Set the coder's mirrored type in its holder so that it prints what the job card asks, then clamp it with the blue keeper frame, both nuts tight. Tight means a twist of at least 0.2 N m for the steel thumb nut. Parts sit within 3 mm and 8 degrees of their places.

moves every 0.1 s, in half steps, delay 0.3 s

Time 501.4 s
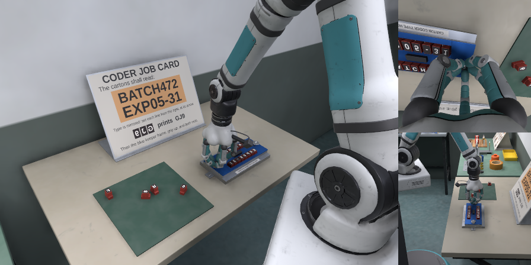C533 R522637424500600500404500527013t500487644i514495645m509511645r492513645l485495645e551492372

R504504500500602500500
R504504500500604500500
R503504499500604500500
R503504499500604500500
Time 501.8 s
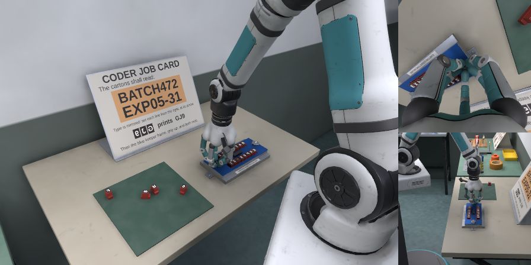C533 R522637425500600500449500586013t500487644i514495645m510511645r492513645l485495645e551492373

R503504499500604500500
R504504497500604500500
R504504497500604500500
R504504497500604500500
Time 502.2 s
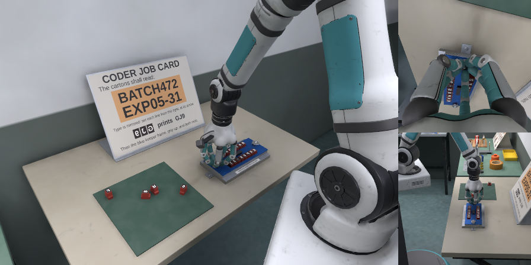C533 R522637425500600500525500597013t500487644i514495645m510511645r492513645l485495645e551492373

R504504497500604500500
R504504497500604500500
R504504497498604499500
R503504499498602499500
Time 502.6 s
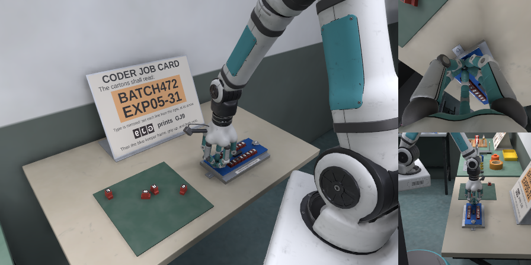C533 R523637425499600500585500552013t500487644i514495645m510511645r492513645l485495645e551492373

R503504499500602500500
R502504496500604500500
R501504498500604500500
R501504498498588499500
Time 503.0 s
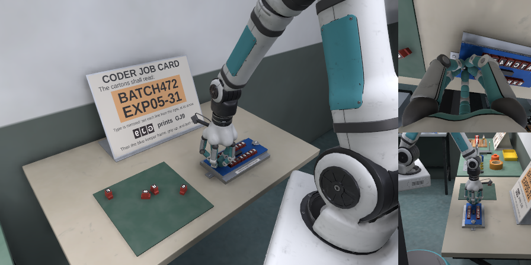C533 R523637425500600500598500478013t500487644i514495645m509511645r492513645l485495645e551492373

R501504498500548500500
R501504498500516500500
hold
hold
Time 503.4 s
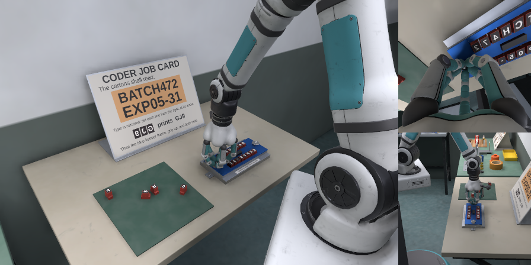C533 R523637425500600501567501426013t500487644i514495645m510511645r492513645l485495645e551492373

R503500499t500521485i469511474m479473473r518473475l532510474
R503496499t500512492i480507485m486483485r511483486l521507485
R501492498t500497499i498501497m498499497r500497497l503501497
R501486498500492500500t500490502i508498501m504508501r495506501l493498501
R501484498500456500500t500489503i509498502m505509502r494507502l491498502
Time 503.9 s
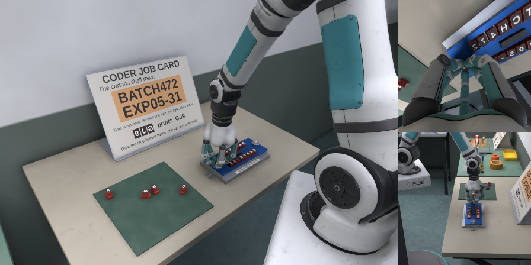C533 R523637425500600500567500426013t500487644i514495645m509511645r492513645l485495645e551492372

R503490499500418500500i509498503m505509503
R503500499500400500500t500497501i504499501m502503501r497503501l496499501
R502500501500396500500
R501500498500396500500t500501500
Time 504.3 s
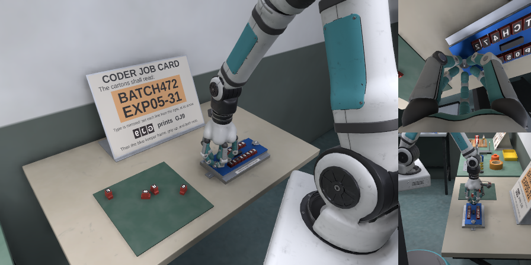C533 R523635424500600500587500450030t500476647i522493646m513519646r487519646l478493646e552491371

R501500498500396500500l501500500
R501500498500396500500
R502498501500396500500
R502498501500396500500
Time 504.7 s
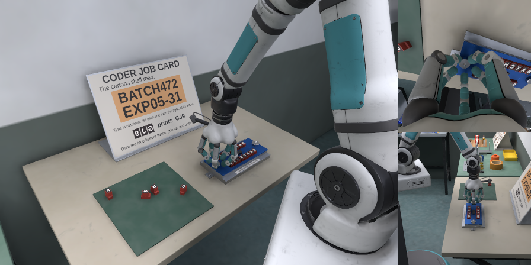C533 R523636424500600500594500535031t500477647i523493646m514519647r486519646l477493646e551491371

R503498499500396500500
R501500498498396499500
R501500498498396499500
R500498500500396500500
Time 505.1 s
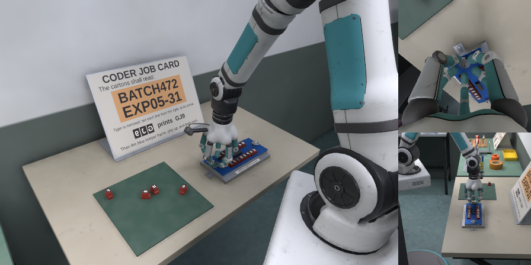C533 R523636425500600500551500586031t500477647i523493646m514519647r486519646l478493646e552491371

R502498501502398501500
R503498499500398500500
R501498498500396500500
R501500498500396500500
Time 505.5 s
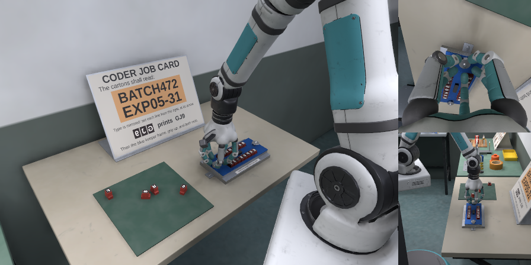C533 R523636425500600500476500597031t500477647i523493646m514519647r486519646l478493646e552491371

R501500498500396500500
R503498499500396500500
R502498501500396500500
R501498498500396500500
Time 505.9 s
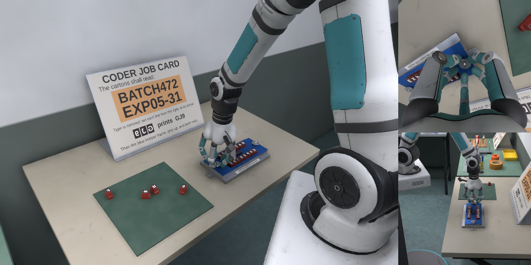C533 R523636424500600500415500553031t500477647i523493646m514519647r486519646l478493646e552491371

R501500498500396500500
R501500498500396500500
R502500501500398500500
R502498501502398501500
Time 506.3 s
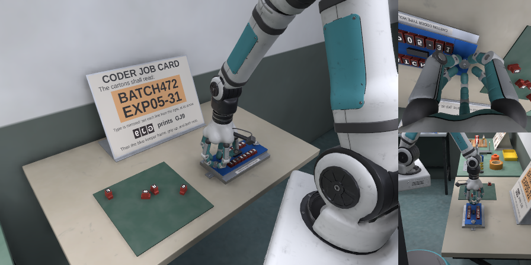C533 R523636424500600500402500478031t500477647i523493646m514519647r486519646l478493646e552491371

R503502499502396501500
R501504498500396500500
R501506498500396500500
R500508500500396500500
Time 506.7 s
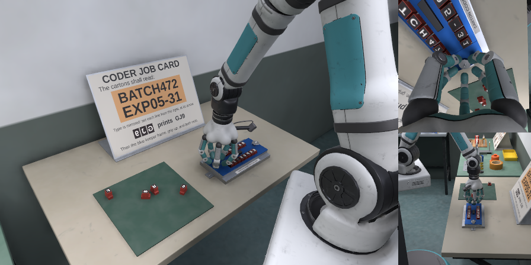C533 R523636425500600500446500416031t500477647i523493646m514519647r486519646l478493646e552491372

R503508499500406500500
R503502499500444500500
hold
R501498498502498501500
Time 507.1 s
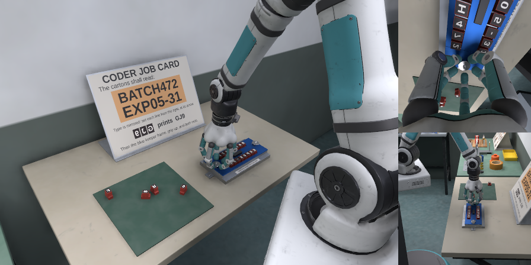C533 R523638425500600500518500402031t500477647i523493646m514519647r486519646l478493646e551492373

hold
R500500500500500500500
hold
hold
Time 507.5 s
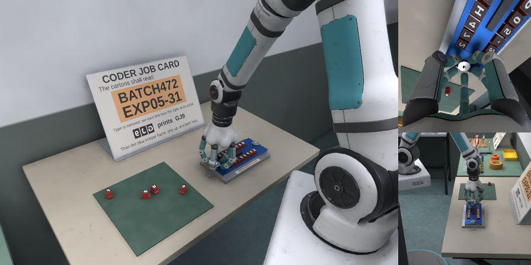C533 R523638424500600500526500403031t500477647i523493646m514519647r486519646l478493646e551492373

Rt500502500i499500500m499498500r501499500l502500500
R503500499t500505500i496501500m497496500r502497500l505501500
Rt500505500
R501500498500508500500t500505500i496501500m497496500r503497500l505502500
R501500498500544500500t500500499i496501501m497496500r503497501l500500499
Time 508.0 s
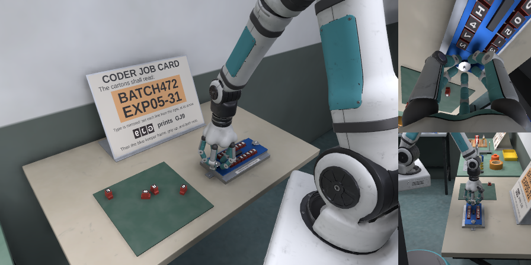C533 R523638425500600500526500403029t500478647i522493646m513518647r486519646l479493647e551492373

R503502499500582500500i496501500m500500499r503497500
R503502499500600500500t500509495i491503495m493491494r505492495l511503494
R501502498500604500500t500521489i478508484m484480484r513480484l526508484
R501502498500604500500t500529482i467512472m477471472r520470472l537511472
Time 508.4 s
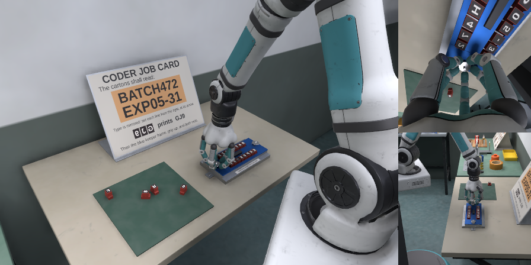C533 R523638425500600500504500400024t500480647i518493647m512515648r488517647l481494647e550492373

R501502498500604500500t500528481i467512471m476471470r520470471l537510470
R503508499500604500500t500521485i470511475m478473473r519475476l533510473
R503508499500604500500t500522484i469511474m478473472r519474474l534510472
R503508499500604500500
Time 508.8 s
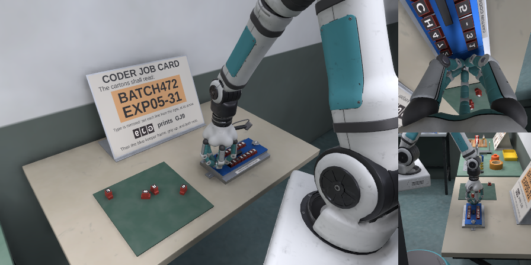C533 R523638425500600500427500432012t500488644i514495644m511511645r491512644l485496645e551492373

R503508499497604501500
R503508499497604501500
R503510499500606500500
R503510499500604500500
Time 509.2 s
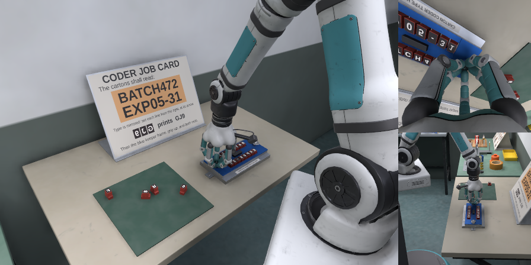C533 R523638424500600501400500493013t500488644i514495644m511511645r491512644l485496645e551492373

R503510499500604500500
R502510501500604500500
R503512499499604502500
R503512499499604502500
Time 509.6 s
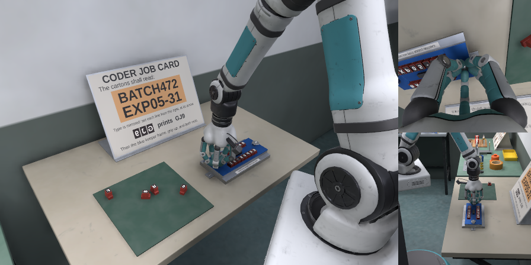C533 R523638424500600501424500565013t500488644i514495644m511511645r491513644l485496645e551492373

R503512499500604500500
R503512499500578500500
R503512499500536500500
hold
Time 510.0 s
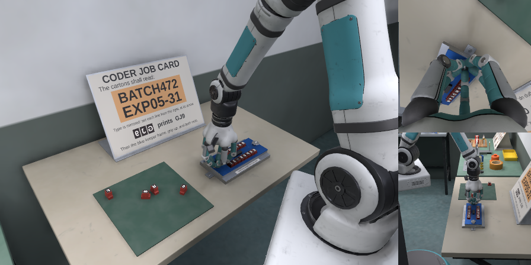C533 R523638424500600500491500600013t500488644i514494644m511511645r491513644l485496645e550492373

hold
R503512499500544500500
R503512499500586500500
R503512499500572500500
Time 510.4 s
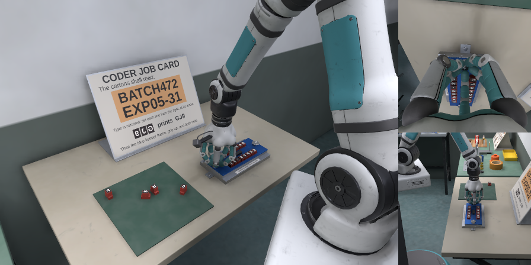C533 R523638424500600500517500599013t500488644i514494644m511511645r492513644l485497645e550492373

R503512499500532500500
hold
hold
R502512501498544499500
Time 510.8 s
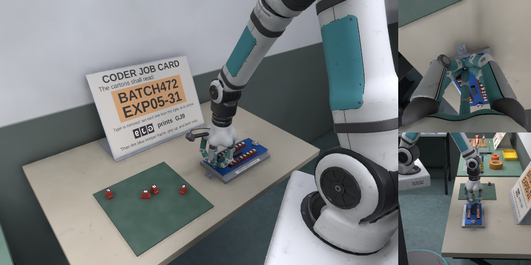C533 R523638424500600501556500583013t500488644i514493645m513510645r493514644l485498645e551492373

R502512501498586499500
R502512501498574499500
R502512501501534498500i468514473m474474471l535506472
R502512501501510498500
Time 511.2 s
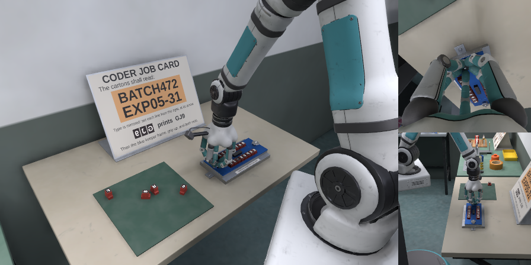C533 R523638424499600500573500568014t500488644i514492645m513510645r493514644l485499645e551492373

hold
Rt500522484i468514472m475473470r516471473l534505471
R503508504t500518488i473513478m478477476r513475479l529504477
R503502504t500505496i487508491m488490490r505487492l513500491
